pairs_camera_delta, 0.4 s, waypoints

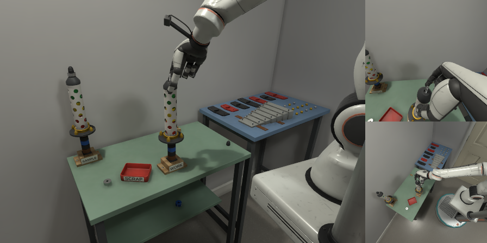R -44 -134 877, -38 85 37, -6 -42 91, 39, tips 20 25 176, 21 109 178, 9 62 96, -14 59 83, -31 58 75. Base. Camera 1330, 0 -91 -42

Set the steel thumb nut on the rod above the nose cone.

position x=+13 y=-6 z=-2 rotation rx=+0.0 ry=+0.3 rz=-0.8 grip=+1 thumb thumb_x=+0 thumb_y=+0 thumb_z=+0 index index_x=+0 index_y=+1 index_z=+0 middle middle_x=+0 middle_y=+0 middle_z=+9 ring ring_x=+0 ring_y=-1 ring_z=+6 little little_x=+1 little_y=-2 little_z=+9 | base forward=+0 left=+0 turn_left=+0.0
